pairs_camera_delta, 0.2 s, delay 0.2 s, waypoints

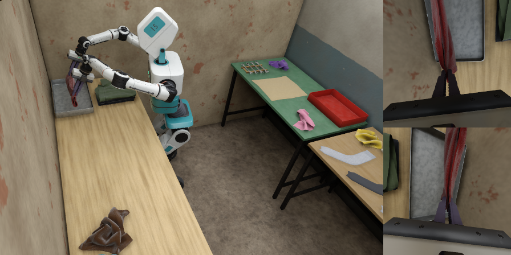R -855 -380 2040, -52 75 41, -76 -18 -63, 8. L -759 -221 1874, -52 75 41, 76 18 62, 8. Base. Camera 2134, 11 -75 -66

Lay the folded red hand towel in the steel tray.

R: position x=-58 y=-6 z=+25 rotation rx=-2.1 ry=-3.8 rz=+3.9 grip=-3 | L: position x=-58 y=-6 z=+24 rotation rx=-2.1 ry=-3.8 rz=+3.9 grip=-2 | base forward=+0 left=+0 turn_left=+0.0
